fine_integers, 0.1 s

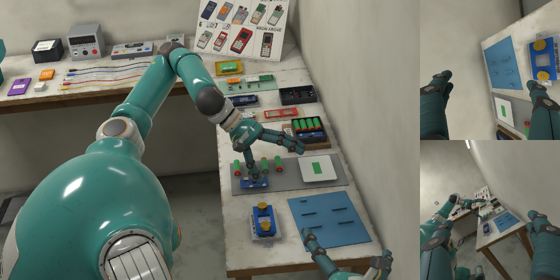R 442 -342 282, 31 95 -7, 85 -31 -42, 126, tips 0 -75 146, 12 74 147, -12 74 147. L 465 89 187, 60 -37 -71, -61 36 -71, 126, tips 0 75 145, 12 -74 147, -12 -74 146. Base. Camera 100 -1040 995, 15 84 -52, 97 -24 -11
44216,-34197,28199,-16137,-7040,-10882,12610,0,-7489,14558,1152,7364,14674,-1152,7364,14674,46484,8881,18678,-12829,22703,-9445,12610,0,7476,14525,1152,-7390,14668,-1151,-7420,14613,0,0,0

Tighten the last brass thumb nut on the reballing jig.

done
